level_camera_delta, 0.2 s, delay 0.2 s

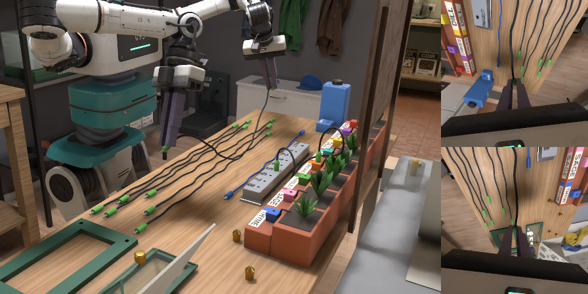R -109 373 926, -13 90 -40, 69 -21 -69, 11. L 180 373 1449, 26 91 33, -96 20 20, 11. Base. Camera 1412, 1 38 92, 100 -2 0

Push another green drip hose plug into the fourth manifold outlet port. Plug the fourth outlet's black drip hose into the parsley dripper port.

R543451529513517475489 L476451438472484497489 B500500500
